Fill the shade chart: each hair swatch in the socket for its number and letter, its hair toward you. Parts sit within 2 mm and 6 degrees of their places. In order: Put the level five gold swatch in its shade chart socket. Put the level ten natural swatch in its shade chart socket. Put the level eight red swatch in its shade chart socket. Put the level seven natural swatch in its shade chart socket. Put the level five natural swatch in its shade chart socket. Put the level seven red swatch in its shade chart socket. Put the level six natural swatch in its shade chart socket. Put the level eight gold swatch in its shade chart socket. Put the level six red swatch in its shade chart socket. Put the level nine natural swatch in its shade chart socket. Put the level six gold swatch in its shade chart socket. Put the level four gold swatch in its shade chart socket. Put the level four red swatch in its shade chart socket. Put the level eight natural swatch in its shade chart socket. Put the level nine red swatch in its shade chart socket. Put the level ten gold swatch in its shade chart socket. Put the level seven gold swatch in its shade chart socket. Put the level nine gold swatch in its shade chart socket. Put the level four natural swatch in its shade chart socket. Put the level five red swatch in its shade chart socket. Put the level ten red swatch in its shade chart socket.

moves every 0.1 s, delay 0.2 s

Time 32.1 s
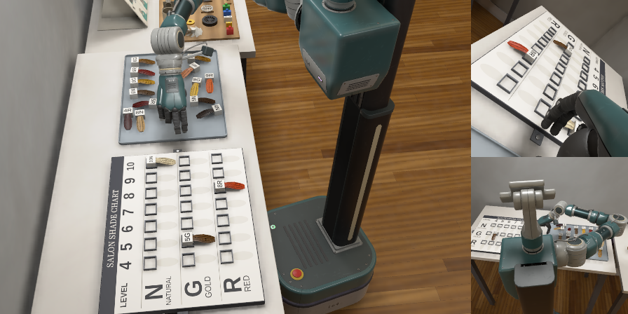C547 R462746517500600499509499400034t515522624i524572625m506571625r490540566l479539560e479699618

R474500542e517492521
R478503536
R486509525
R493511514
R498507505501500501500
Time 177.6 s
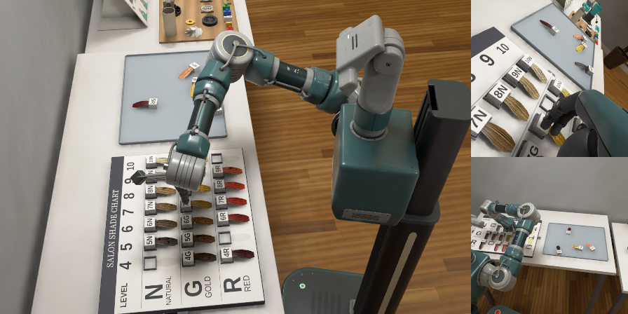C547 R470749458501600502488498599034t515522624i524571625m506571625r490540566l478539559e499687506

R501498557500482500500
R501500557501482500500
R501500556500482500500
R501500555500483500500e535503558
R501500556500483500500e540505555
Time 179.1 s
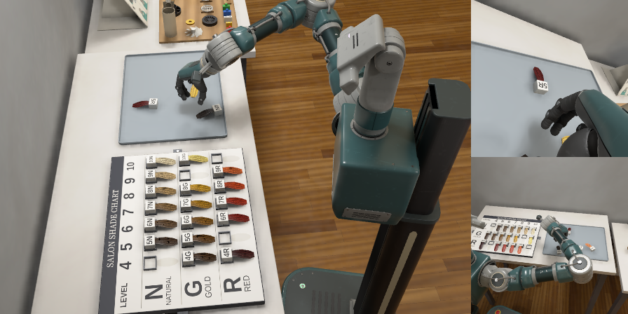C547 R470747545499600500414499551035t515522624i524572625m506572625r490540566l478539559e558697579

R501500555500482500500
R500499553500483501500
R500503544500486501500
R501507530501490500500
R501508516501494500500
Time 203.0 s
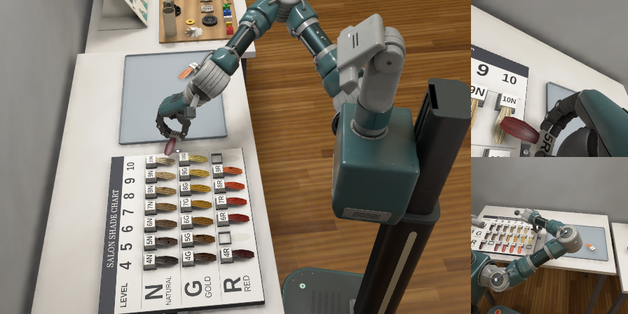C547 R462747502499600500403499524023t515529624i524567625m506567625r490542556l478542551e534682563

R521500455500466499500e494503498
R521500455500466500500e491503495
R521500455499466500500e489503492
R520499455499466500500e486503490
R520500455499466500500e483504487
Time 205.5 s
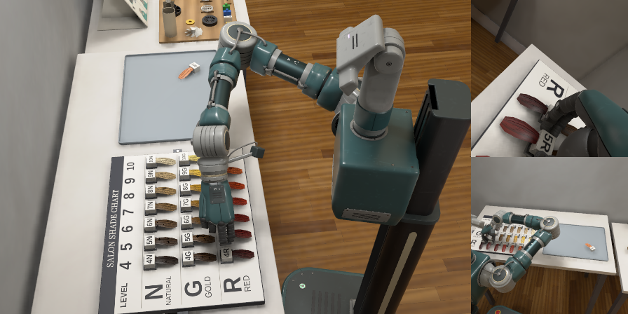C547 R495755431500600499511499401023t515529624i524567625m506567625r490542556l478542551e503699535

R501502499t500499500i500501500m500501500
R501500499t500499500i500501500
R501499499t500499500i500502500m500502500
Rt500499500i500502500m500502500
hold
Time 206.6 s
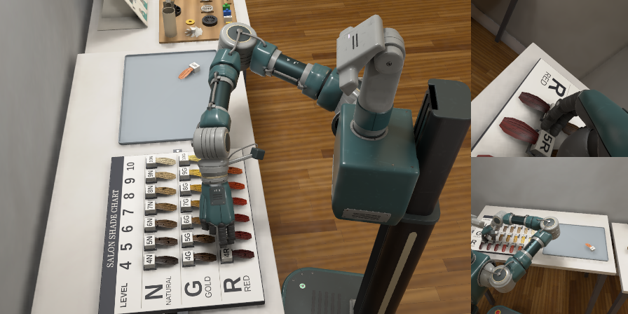C547 R495756431500600499511499401030t515525625i524569625m506570625r490540559l478540554e503700535

R496477526501512500500i500502500r500500502e519482526
R494482542500518500500r500500502e529485541
R492491553500522500500r500500502l500500501
R491498558500525500500r500500502l500500501
R491500558501526500500r500500502
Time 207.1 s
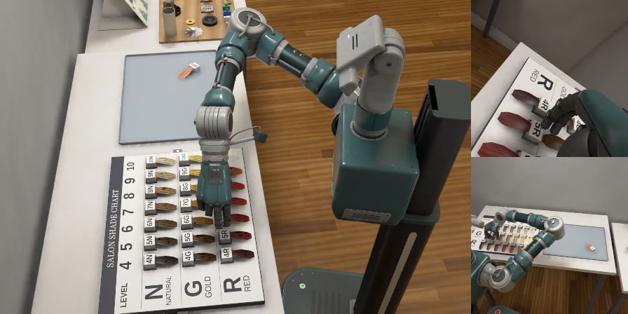C547 R493747440500600499496499400035t515522625i524571625m507572625r490540564l479539558e510693545

R491500557501526500500e546500541
R491500557501525500500e548502537
R491500558501525500500e548506533
R491500558501525500500e547510529
R491499557501525500500e545513525
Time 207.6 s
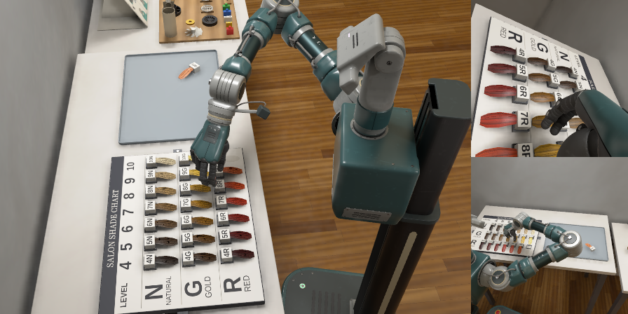C547 R488747471499600499453499412035t515522625i524572625m507572625r490540566l479539559e533693567

R490499557500525500500e544514521
R490500558500525500500
R490500558501525500500
R491500557501525500500
R490499557501526500500
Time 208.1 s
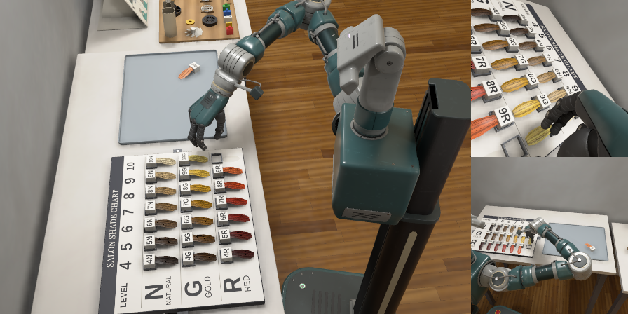C547 R483746501499600498419498441035t515522625i524572625m507572625r490540566l479539559e556699579

R490499558501526500500
R490499558501525500500
R491500558501525500500
R491500557501525500500e516505502
R490500557501525500500
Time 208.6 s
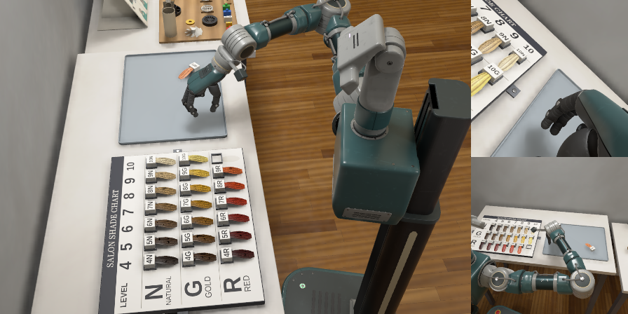C547 R478746531499600499402499482035t515522625i524572625m507572625r490540566l479539559e571707583

R490499557501525500500
R490500558501525500500
R491499558501526500500
R491499558501526500500
R490499557501525500500
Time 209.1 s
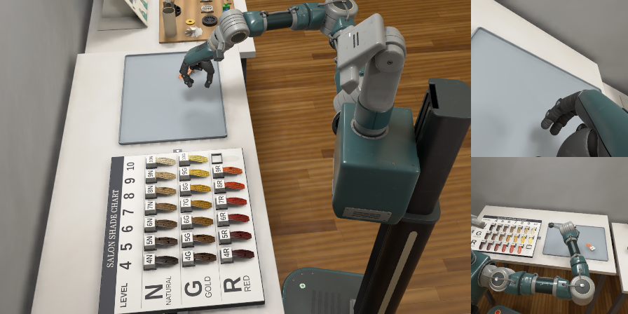C547 R473747562499600499404499526035t515522625i524572625m507572625r490540566l479539559e576709584

R490500556501524500500e489492498
R491500552501523501500
R494503539501518501500
R497509523501511500500
R498507509501505500500
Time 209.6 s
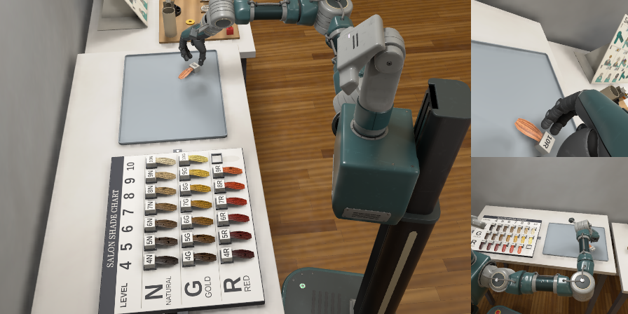C547 R468747591498600499424499565035t515522625i524572625m507572625r490540566l479539559e571707583

R499502502
hold
hold
R501508499
R502517499
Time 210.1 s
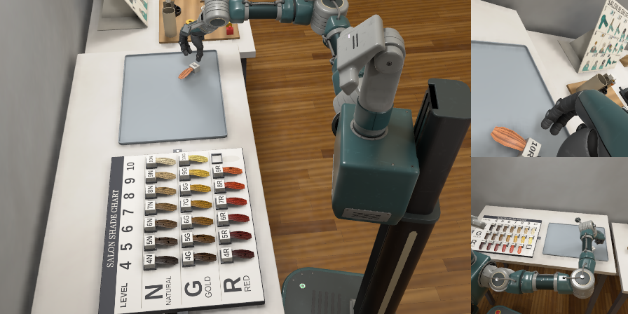C547 R467749598498600500431499573035t515522625i524572625m507572625r490540566l479539559e569706583

R502522499
R501519499t500503500i500497500m500497500
R501514498t500506500i500495500m500495500
R501508498i500495500m500495500
R501503499t500505500i500495500m500495500
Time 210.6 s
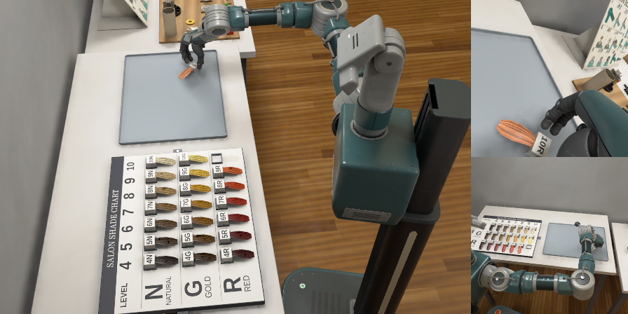C547 R467758598498600500431499572032t515523625i524570625m506571625r490540566l479539559e570708583

Rt500500499i500497500m500495500
Rt500504499m500499500
Rt501510497i499497498m500497498r500500498l500501498
Rt501517496i499495498m499496497r500500497l501500497
R501496499m499495497
R501489499t501514497i499494499r500500497l501500497
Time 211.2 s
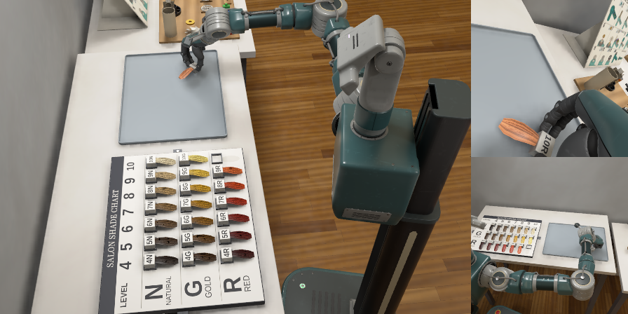C547 R467759598498600500431499572024t515527624i524566625m507566625r490540565l479539559e570709583

R501480495500498500500i499493498m500494498r500500497
R502471489500494500500l500500498
R504470478500486500500r500500497l500500498
R508476465500476500500
R510486455500469500500r500501497l500501498
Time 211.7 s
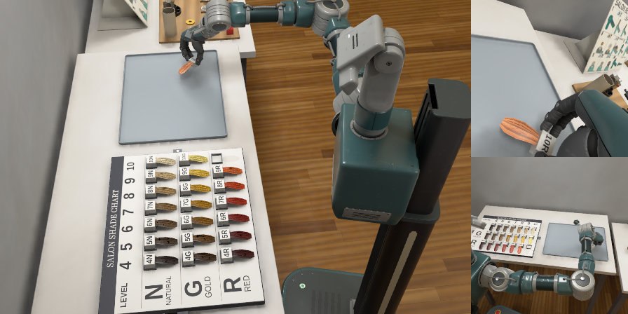C547 R468751595498600500427499568023t515528624i523567625m506567625r490540561l479539555e570708583

R511493451500467500500
R510498451500467500500
R510499451499467499500r499501498l500501499e509501500
R511500451499466499500
R511499450499466500500
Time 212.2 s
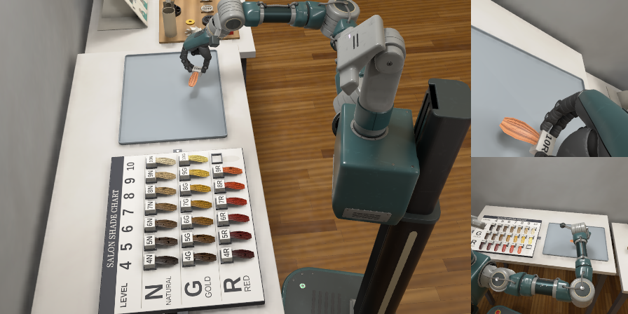C547 R472746573499600500402499522023t515528624i523567625m506567625r491541558l479540552e577711584

R511500451500466500500r500502499l500501499
R510500451500467500500
R510500450499467500500
R511500450499467499500
R511499451499466500500
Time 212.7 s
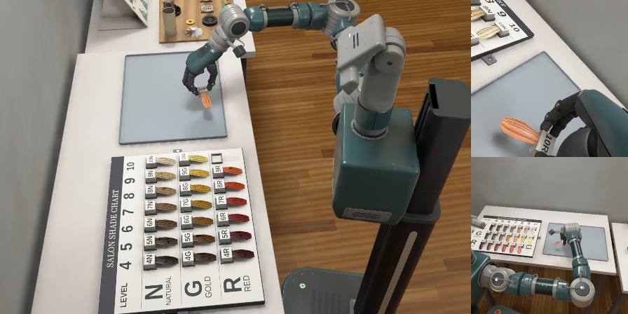C547 R477746549499600501407500463023t515528624i523567625m506567625r490543556l478542551e577710584

R510499451499466500500e479489497
R510500451499467500500e476487496
R510499451500467500500
R511500452500467500500
R511499452500467500500
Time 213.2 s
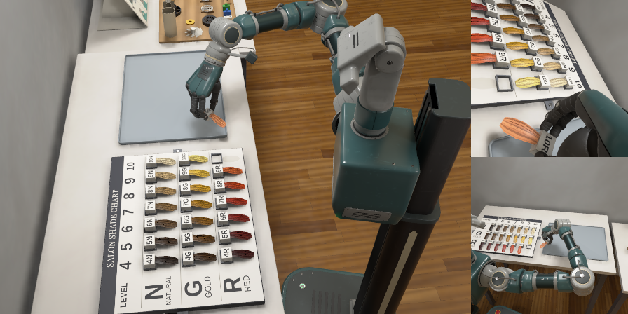C547 R482746524499600500443500418023t515528624i523567625m506567625r490543556l478542551e567705582

R511501453500467500500
R510505454499468500500e461492485
R509510461499473500500
R506515474500483500500
R504514486500491500500
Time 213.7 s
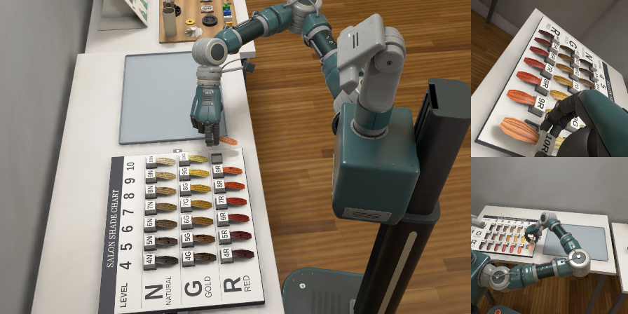C547 R487748500499600500497500400023t515528624i523567625m506567625r490543556l478542551e549701577

R502509495
hold
hold
R501499499
R501501499
R502504499
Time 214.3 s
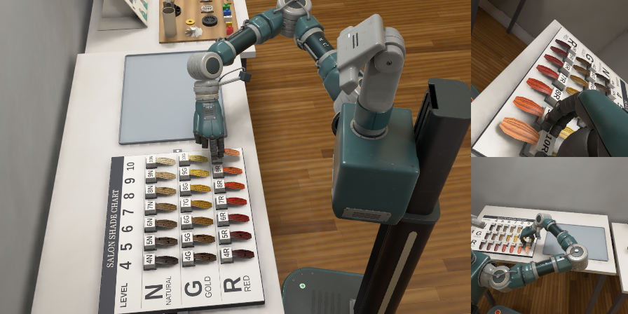C547 R488752495499600500509500400023t515528624i523567625m506567625r490543556l478542551e542701574

R503507500
R502507500
R501507499
R501507499
R501505499t500507498i500496499m500497499
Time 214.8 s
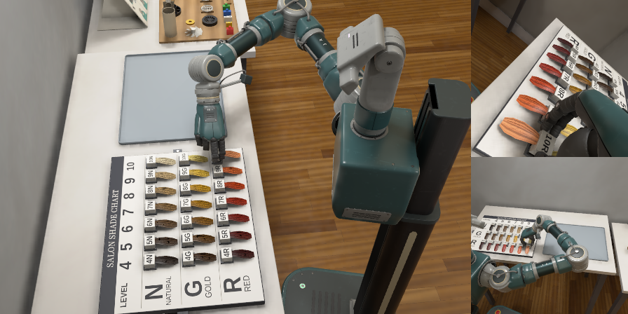C547 R488755495499600500509500400023t515528624i523567625m506567625r490543556l478542551e542702575

R501503499t500501500i500499500m500499500
Rt500499500i500501500m500501500
R501499499t500499500i500502500m500502500
Rt500498500i500503500m500503500
Ri500502500m500502500
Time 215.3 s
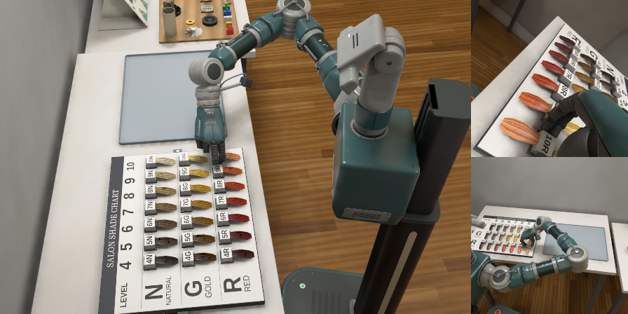C547 R488757495499600500509500400027t515526624i524568625m506568625r490543556l478542551e542703575

Ri500501500
Rt500498500r500498504l500498504
Rr500499503l500499503
R500496498t500497500i500502500m500502500r500498507l501498506
R500490498r500499504l500500503
R500481499t501495500i500505500m500505500r500500504l500500503
R501471499t501490500i500510500m500509500r500500502l500500502e502487498
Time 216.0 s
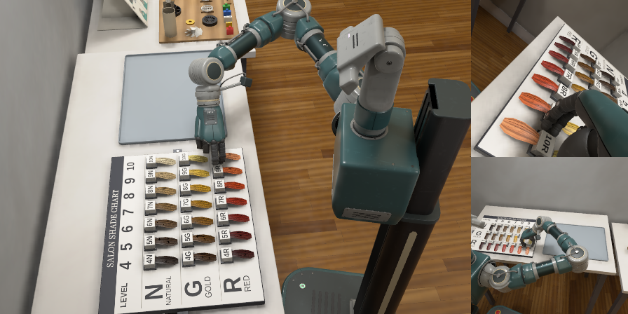C547 R488756495499600500509500400032t514524624i524570625m506570625r490542560l478540554e542703575

R501462499t500486500i500514500m500514500r500500502
R501455499t500485500i500514500m500514500r500500502
R500457499r500500502l501500501
R500465499r500499501
R501478499r500499501e500491497
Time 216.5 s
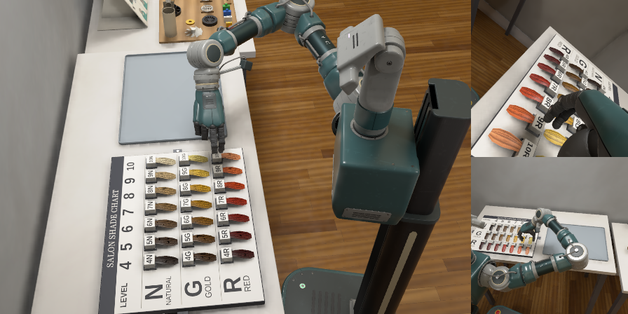C547 R488741495499600500509500400060t515510625i524585625m506585625r490541564l478540558e543697574

R501490499l500499501
hold
hold
hold
hold
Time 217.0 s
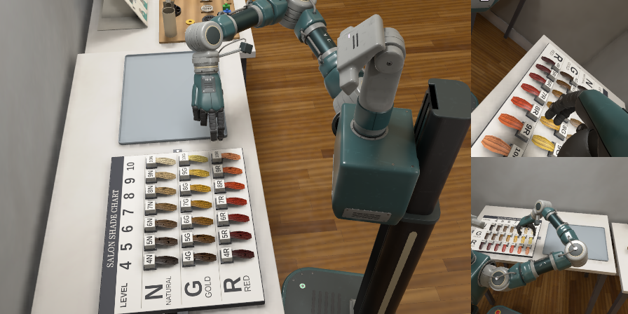C547 R489731495499600500509500400070t515504624i524589625m506589625r490540566l479539560e543693573

hold
hold
hold
hold
hold
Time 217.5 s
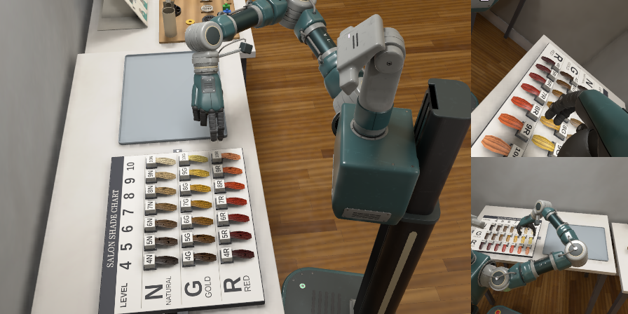C547 R488731495499600500509500400070t515504624i524589625m506589625r490540566l479539560e543693573

hold
hold
hold
hold
hold
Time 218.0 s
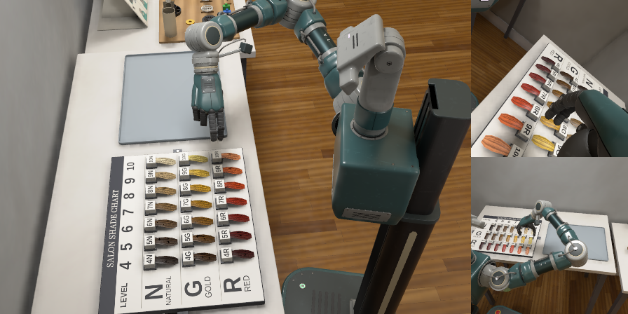C547 R488731495499600500509500400070t515504624i524589625m506589625r490540566l479539560e543693573

done
